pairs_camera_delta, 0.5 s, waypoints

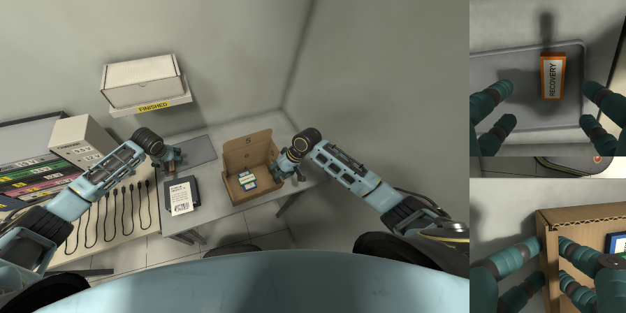R 180 77 697, -20 58 79, -93 15 -35, 5, tips 19 -11 131, 19 10 132, -19 12 131, -19 -9 131. L -281 16 722, -7 28 96, -97 22 -14, 61, tips 18 38 131, 19 -39 131, -19 -39 131, -19 39 131. Base. Head -7 57. Camera 1479, 0 -54 -84

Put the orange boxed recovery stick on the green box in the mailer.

R: position x=+0 y=+0 z=+0 rotation rx=+0.0 ry=-0.1 rz=+0.1 grip=-5 thumb thumb_x=+0 thumb_y=+8 thumb_z=-3 index index_x=+0 index_y=-15 index_z=-7 middle middle_x=+0 middle_y=-15 middle_z=-7 ring ring_x=+0 ring_y=+13 ring_z=-6 | L: position x=-10 y=+2 z=+44 rotation rx=+0.2 ry=+0.0 rz=+0.0 grip=-19 thumb thumb_x=+0 thumb_y=-10 thumb_z=+0 index index_x=+0 index_y=+12 index_z=-1 middle middle_x=+0 middle_y=+12 middle_z=-1 ring ring_x=+0 ring_y=-12 ring_z=-1
